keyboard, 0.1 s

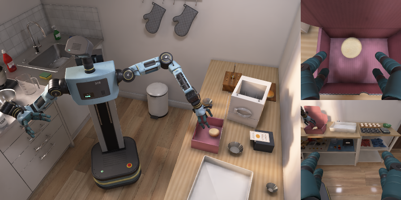R -683 943 919, 86 38 -35, -36 -4 -93, 112, tips 19 -66 131, 19 66 131, -19 66 131, -19 -66 131. L 305 1181 1124, 48 86 -18, -35 0 -94, 90, tips 19 53 131, 19 -53 132, -19 -52 131, -19 53 131. Base. Camera 1306, -4 65 76, 100 7 0

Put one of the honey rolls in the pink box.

L> d5 f10 s2
